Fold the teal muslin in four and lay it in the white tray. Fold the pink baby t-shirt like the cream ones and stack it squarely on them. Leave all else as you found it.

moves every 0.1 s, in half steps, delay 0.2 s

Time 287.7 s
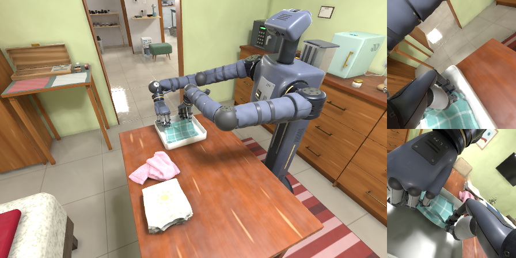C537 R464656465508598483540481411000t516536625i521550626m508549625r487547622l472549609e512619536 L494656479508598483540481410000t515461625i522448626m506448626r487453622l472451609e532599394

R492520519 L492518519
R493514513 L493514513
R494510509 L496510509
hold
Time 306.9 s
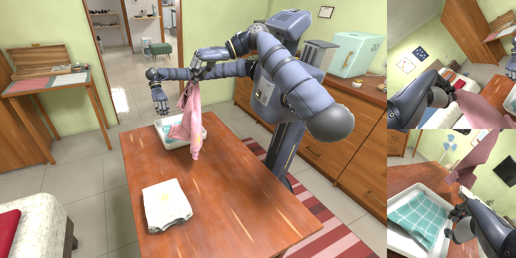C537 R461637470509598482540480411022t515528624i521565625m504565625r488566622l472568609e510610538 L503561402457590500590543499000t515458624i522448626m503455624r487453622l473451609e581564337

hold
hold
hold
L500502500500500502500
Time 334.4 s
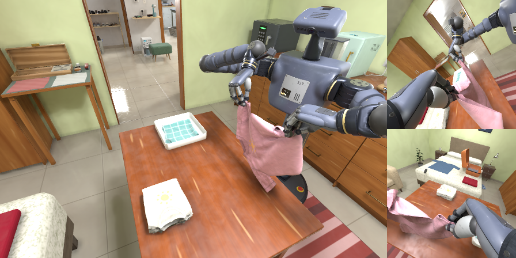C537 R552592416516592466409500458000t515539625i522550626m504547626r488547622l472549609e521580503 L577589359476592531556539427000t514458624i522448626m503455625r487453622l473451609e666592343

R500468500517504514500e524418488 L494530501
R502470497517504514500e529422484 L493530503500502500500
R502470494518504513500e533424482 L494532505500504500500
R502470494518504513500e536426481 L493530510
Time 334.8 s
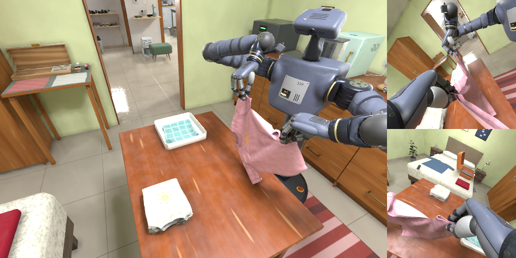C537 R551585416505597477408495460000t515539625i522550626m504547626r488547622l472549609e526564500 L575595360477592531555539426000t514458624i522448626m503455625r487453622l473451609e665595343

R502474494515504513500e533436485 L493528510500502500500
R502478494512502511500e530450485 L493524510500502500500
R501484496509502509500e524462490 L494518508
R500490497505502506500e521470495 L496512505
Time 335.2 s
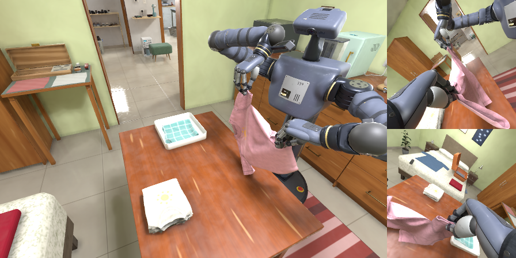C537 R552579415496599489408491462000t515540625i522551626m504547626r488547622l472549609e532551496 L574600361477592532553539425000t514458624i522448626m503455625r487453622l473451609e665597343

R501496498503500502500e514482498 L499508502
hold
R500502500500500500500
hold
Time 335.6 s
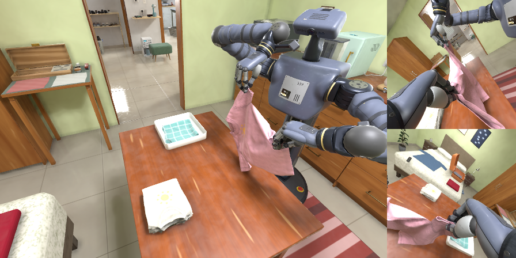C537 R552577415493599492408490462000t515540625i522551626m504547626r488547622l472549609e535548496 L573602362477592532553539425000t514458624i522448626m503455625r487453622l473451609e665598343

hold
hold
hold
hold
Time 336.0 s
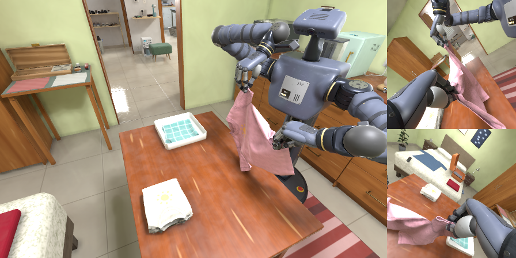C537 R551578415493599492408490462000t515540625i522551626m504547626r488547622l472549609e535548496 L573602362477592532553539425000t514458624i522448626m503455625r487453622l473451609e665598343

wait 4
R507496497502498501500 L506510505
R512490494503498502500e516476494 L513518509499500502500
R518486488505496504500e523470489 L519526514496498505500
R519486487506494502500 L522532514495498506500
R511494485506494502500 L513538509495498504500
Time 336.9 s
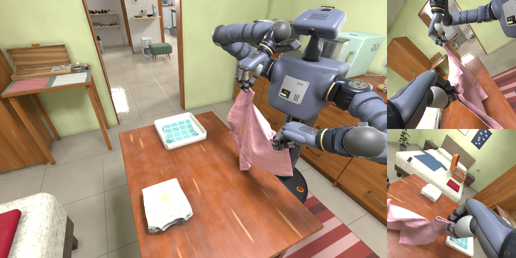C537 R553576414492599493409490461000t515540625i522551626m504547626r488547622l472549609e537544494 L575604363477592531553539425000t514458624i522448626m503455625r487453622l473451609e669599343

R497502483 L499538502496498502500
R483514483 L488536496499498502500
R473524483499500502500 L480534493499498502500
R463530483 L474534491497498500500
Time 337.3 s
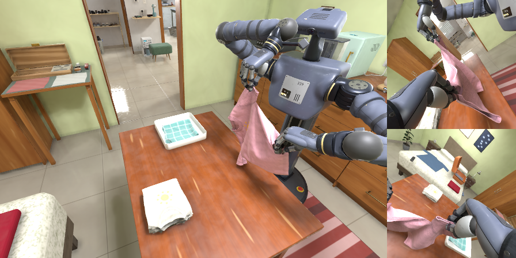C537 R554575411491600496410490458000t515540625i522551626m504547626r488547622l472549609e538544491 L577612365474592528553538424000t514458624i522448626m503455625r487453622l473451609e673602344

R456534483499500502500 L470534491497496500500e480504500
R450540484 L465532490e476498500
R448542483499500502500 L465530487499498502500e470502501
R447544481 L462530488498498503500
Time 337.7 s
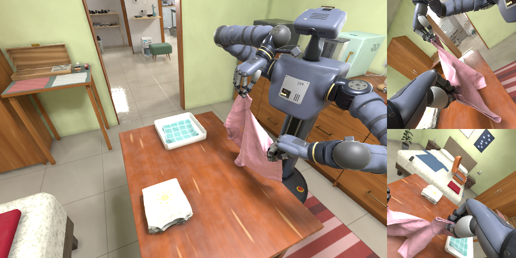C537 R546581407490599496410489458000t515540625i522551626m504547626r488547622l472549609e535549491 L571618362472592526555538425000t514458624i522448626m503455625r487453622l473451609e668604344

R446544483499500502500 L463530486496496502500
R450544484 L465532487
R454542485499500502500 L467532488497498500500
R459540485e493516500 L468534489496496502500
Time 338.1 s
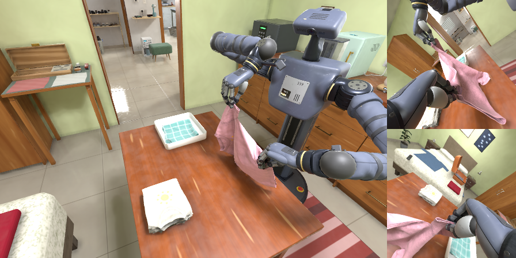C537 R535590403489599495410488457000t515540625i522551626m504547626r488547622l472549609e532556491 L563624359471593524555537425000t514458624i522448626m503455625r487453622l473451609e662606344

R461538486499500502500e494512501 L471536489
R463538486 L473538490498498503500
R463540486498500503500 L473538490498496503500
R465542487 L471540489496496502500
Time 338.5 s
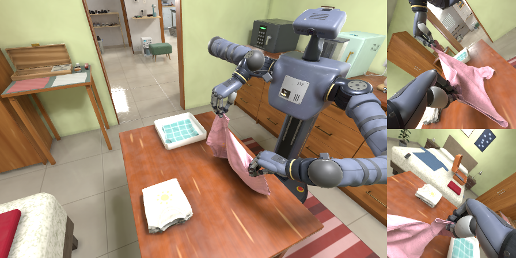C537 R526598399488599495410487457000t515540625i522551626m504547626r488547622l472549609e530560490 L556632357470593522556536426000t514458624i522448626m503455625r487453622l473451609e656609346

R465542487 L471540489497496500500
R465542487 L473540490497496500500
R466542485499500502500 L474538489496496502500
R468542487 L474536489
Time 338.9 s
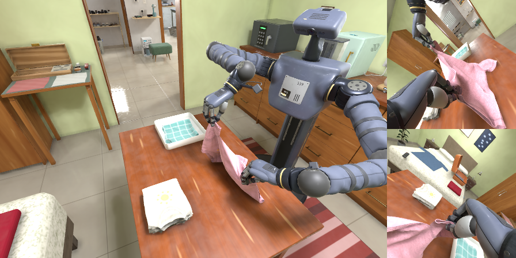C537 R518607396487599494411486457000t515540625i522551626m504547626r488547622l472549609e528566489 L550640354468593520558536427000t514458624i522448626m503455625r487453622l473451609e651613347

R467542488499500502500 L474536491496498502500
R465542487499500502500e499514492 L474538491496496502500e478502506
R467542488498500503500 L474538491496496502500
R468542487 L475536490496496502500
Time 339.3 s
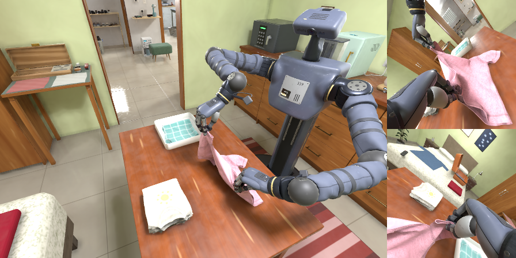C537 R511615393487599494411485458000t515540625i522551626m504547626r488547622l472549609e527571487 L544647352467593517559535427000t514458624i522448626m503455625r487453622l473451609e646615350

R468544487 L477536491496496502500
R468544487499500502500 L479534492496496502500
R469544488 L480532493496496502500
R467542488 L482526494496496502500
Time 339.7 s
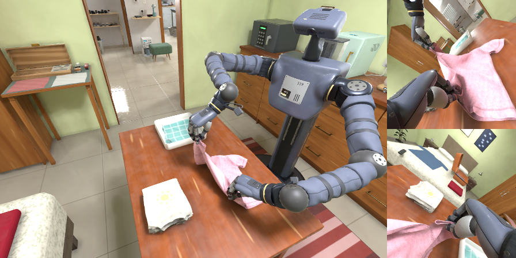C537 R504624390486599493411484458000t515540625i522551626m504547626r488547622l472549609e527577485 L539655350465593514561534428000t514458624i522448626m503455624r487453622l473451609e641617352

R465542487498500503500 L485520494496496502500
R465542487e503516485 L488514496496494502500
R466540485498500503500 L491512496496494502500
R463538486 L492512497496496502500
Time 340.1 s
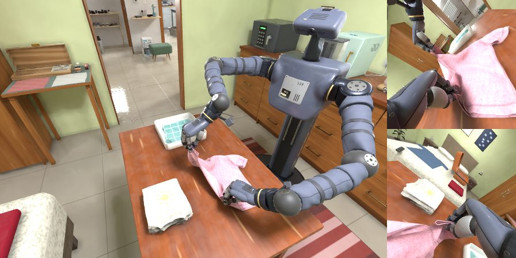C537 R496633387484598492411482458000t515540625i522551626m504547626r488547622l472549609e527582482 L535660348463592510562533429000t514458624i522448626m503455624r487453622l473451609e638619354

R465540487499500504500 L492510497496496502500
R468544487 L494508498493494503500
R471544489498500503500 L497506500493492503500
R477540491498500503500 L499504502495494504500
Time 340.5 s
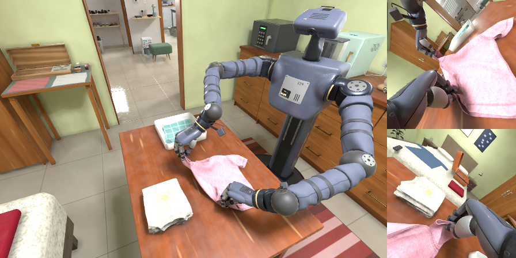C537 R489641384482598492411480458000t515540625i522551626m504547626r488547622l472549609e528588478 L534661347462592506564531430000t514458624i522448626m503455624r487453622l473451609e638620354

R482536494498500503500 L499502502495494504500
R489528495 L500502500496496502500
R492522497499500502500 L500502500496496502500
hold
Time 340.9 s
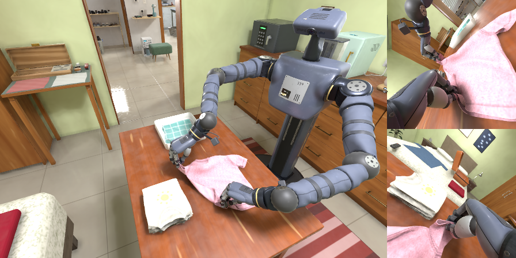C537 R484649382481598491412478458000t515540625i522551626m504547626r488547622l472549609e530593475 L533662348460592500567530432000t514458624i522448626m503455624r487453622l473451609e641620353

hold
hold
hold
hold
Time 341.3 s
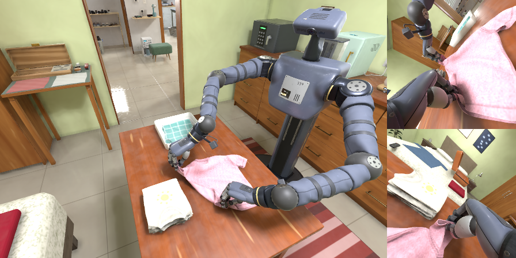C537 R483651382480598490412478458000t515540625i522551626m504547626r488547622l472549609e530594475 L533662347459591499568529433000t514458624i522448626m503455624r487453622l473451609e642620353

R498506499500502500500 Lt506466481i496523489m502508495
R498512499501502498500 Lt504477489i498513494m501501498r500494501l498494501
R497520498502502497500 Lt502501498i499495499m500488501r500487501l498486502
R494524498501504496500 Lt500518500i499484500m499478500r500478500l499481501
R492528497501504496500 Lt500523501i498482499l501483500
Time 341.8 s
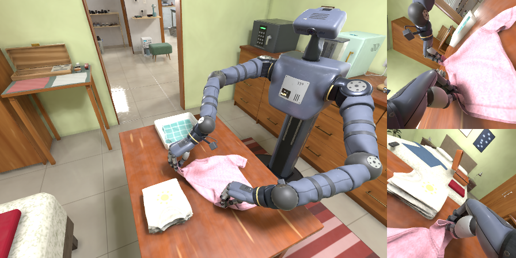C537 R483653382481598492411479459000t515540625i522551626m504547626r488547622l472549609e531595474 L533662347459591499568529432000t515457623i523446626m504451624r487447623l471445610e642620353

R491528496502504494500e513508482 Lt500521501i498484499m501485500
R492528497504504495500e514506481 Lt500508500i499494499r500495499l501494499
R494522498502504497500e511506485 L501502498t500501500l501497499
R496516499e506506492
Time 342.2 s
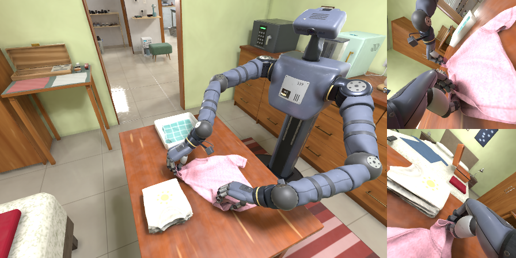C537 R481659381485599494409483461000t515540625i522551626m504547626r488547622l472549609e534599470 L533662347459591499568529432036t515479624i521427625m504429625r487430622l472428610e642620353

R497512498e505500494 L500502500
hold
hold
hold
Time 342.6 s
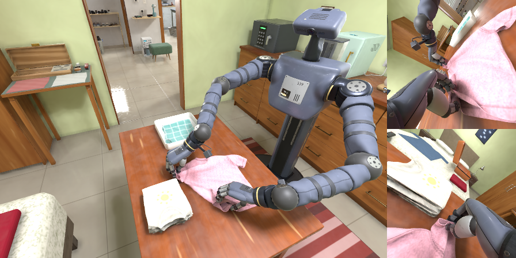C537 R480661381485599494409484462000t515540625i522551626m504547626r488547622l472549609e535600468 L533662347459591499568529432035t515478624i521428625m504429625r487428621l473426609e642620353

L500500500
L500492500
L501480498
L502468497e504474488
L501458496501498498500
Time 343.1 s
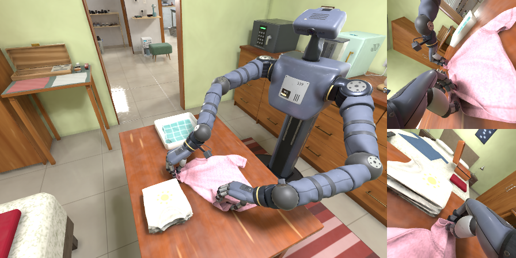C537 R480661381485599494409484462000t515540625i522551626m504547626r488547622l472549609e535600468 L533660347459591499568529432035t515478624i521428625m504429625r487428621l473426609e642620352

L500456493501492496500
L500458493503484492500
L500460493503478492500
L501462491504476491500
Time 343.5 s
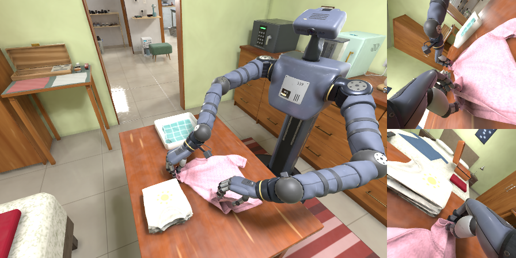C537 R480661381485599494409484462000t515540625i522551626m504547626r488547622l472549609e535600468 L534651346462592497572528437035t515478624i521428625m504429625r487428621l473426609e643614350

L498464489504476491500
L498466489504476491500
L498470489503476492500
L499474487505476494500e503464492
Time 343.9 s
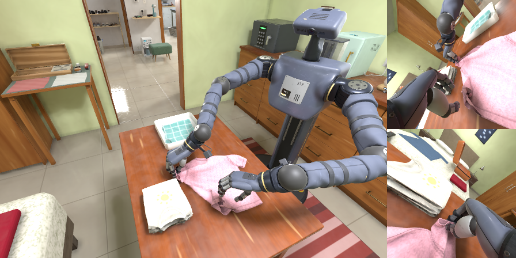C537 R480661381485599494409484462000t515540625i522551626m504547626r488547622l472549609e535600468 L534643344469595494584524452035t515478624i521428625m504429625r487428621l473426609e645607348

L498480489505478494500
L498486489503482492500
R500502500501500498500 L497492493502488494500
L498496496502492497500
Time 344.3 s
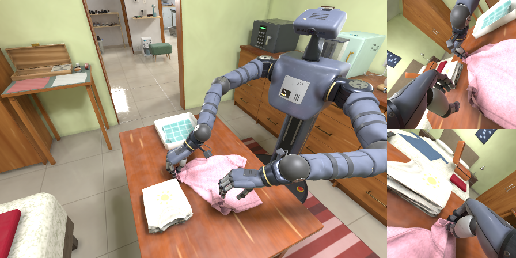C537 R480661381485599494409484462000t515540625i522551626m504547626r488547622l472549609e535600468 L534638341475597492592521467035t515478624i521428625m504429625r487428621l473426609e645602347

R500502500 L500500497
hold
hold
hold
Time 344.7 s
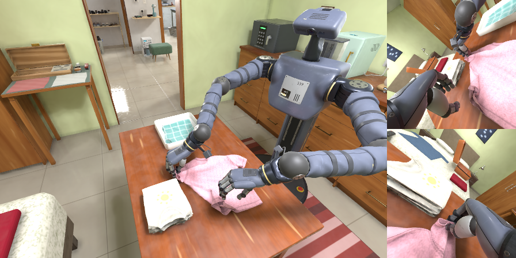C537 R480661381486599495409485462000t515540625i522551626m504547626r488547622l472549609e535600468 L534637340477597493593520470035t515478624i521428625m504429625r487428621l473426609e644601347

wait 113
L495502504500494497500t500505500i500496500m500495500r500495500l500495500
L489502509501490496500
L484504516502486494500
L481506516505482494500
L477510518506478492500
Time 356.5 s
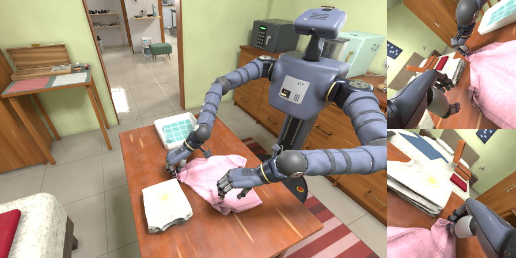C537 R480661381486599495409485462000t515540625i522551626m504547626r488547622l472549609e535600468 L532637341479598492595518475043t515482624i521425625m504424625r487424621l473422609e642600347

L477514518505476489500
L477518518505474489500
L478520516505474489500
L481524513505474489500
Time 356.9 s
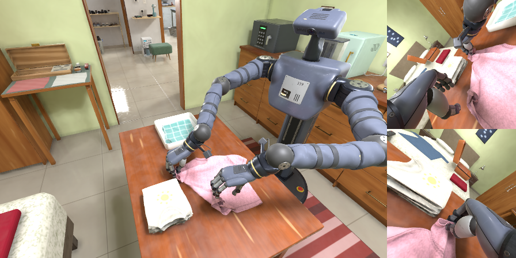C537 R480661381486599495409485462000t515540625i522551626m504547626r488547622l472549609e535600468 L528640345488599494599512491044t515483624i521424625m504424625r487423621l473421609e636598350

L483526513505474489500e467488515
L485530511505474489500e468486517
L485530511505476489500
L487532508505476489500
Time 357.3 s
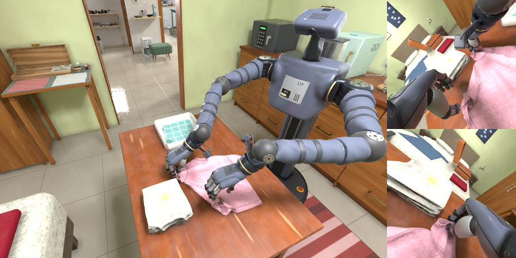C537 R480661381486599495409485462000t515540625i522551626m504547626r488547622l472549609e535600468 L524645348497600497599504511044t515483624i521424625m504424625r487423621l473421609e629596353

L490534507505476489500
L494540505504480491500
L494546505503484490500
L495550504501488491500
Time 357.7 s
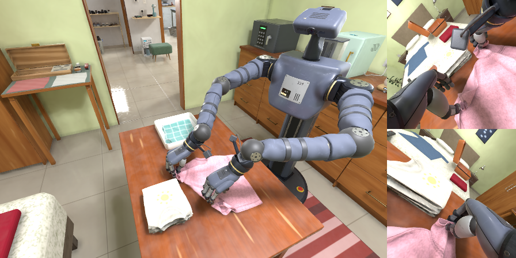C537 R480661381486599495409485462000t515540625i522551626m504547626r488547622l472549609e535600468 L522651350505600501596495528044t515483624i521424625m504424625r487423621l473421609e622597357

L496546502502490494500
L500536500501492496500
L499524502500496497500
L500512500501498498500
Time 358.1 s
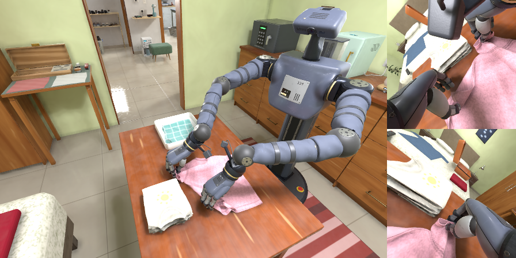C537 R480661381486599495409485462000t515540625i522551626m504547626r488547622l472549609e535600468 L521661351511599504592489537044t515483624i521424625m504424625r487423621l473421609e618601361

hold
hold
hold
hold
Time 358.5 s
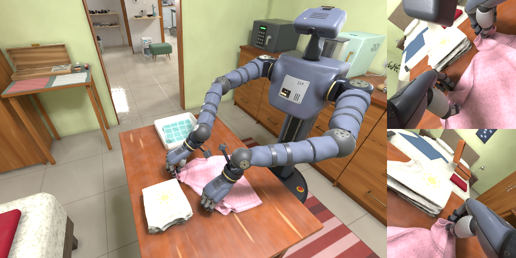C537 R480661381486599495409485462000t515540625i522551626m504547626r488547622l472549609e535600468 L521663351512599505592487538044t515483624i521424625m504424625r487423621l473421609e617602361

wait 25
Lt500494500i500504500m500505500r500505500l500506500
hold
Li500504500l500505500
Lt500496500i500504500m500505500r500505500l500505500
Lt500497500i500504500l500505500
Lt500497500i500504500m500504500r500504500l500505500
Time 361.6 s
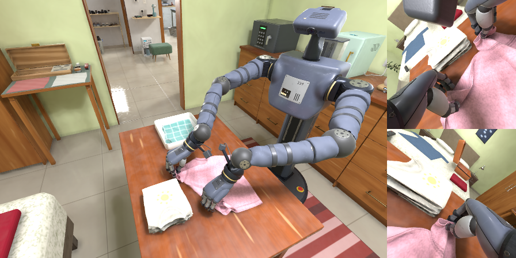C537 R480661381486599495409485462000t515540625i522551626m504547626r488547622l472549609e535600468 L521663351512599505592487538034t515477624i521428625m504428625r487428621l473427609e618602361

Lt500496500i500504500m500505500r500504500l500505500
Lt500496500i500504500r500504500l500505500
Lt500496500i500504500m500505500r500504500l500505500
Lt500496500i500504500m500505500r500504500l500505500
